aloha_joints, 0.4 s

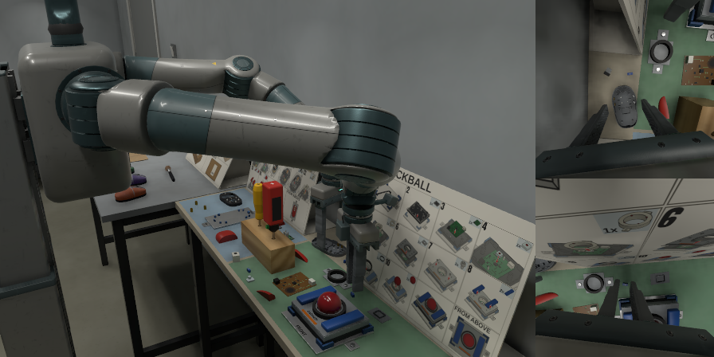R joints 88 49 -119 104 81 -61 72, 562 -312 37, 0 0 -100, -23 -97 0, 23. L joints 88 -8 -123 63 -75 60 -9, 636 -108 37, 0 0 -100, -97 -23 0, 76. Torso joints 774. Base. Camera -13 -1050 656, 41 84 -36, 89 -45 -3
[1.544, -0.134, -2.149, 1.107, -1.317, 1.049, -0.155, 0.60, 1.543, 0.848, -2.073, 1.815, 1.406, -1.068, 1.248, 0.18, 0.774, 0.000, 0.000, 0.000]

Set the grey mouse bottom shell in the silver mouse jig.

[1.534, -0.132, -2.154, 1.109, -1.328, 1.034, -0.159, 0.60, 1.543, 0.848, -2.072, 1.817, 1.405, -1.069, 1.251, 0.18, 0.774, 0.000, 0.000, 0.000]
